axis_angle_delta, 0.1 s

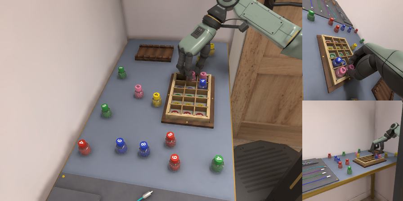R 262 348 56, -2 8 -100, -31 95 8, 16, tips 20 38 148, 31 74 150, 8 73 150, -13 52 68. Base. Camera -350 592 574, 70 -9 -71, -21 -97 -8

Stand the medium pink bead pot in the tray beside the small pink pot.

position: 0.0 0.0 0.0; gripper: 1.9; thumb: 0.0 -0.2 0.0; index: 0.0 0.3 0.0; middle: 0.0 0.3 0.0; ring: 0.0 -0.1 0.0
base: 0.0 0.0 0.0
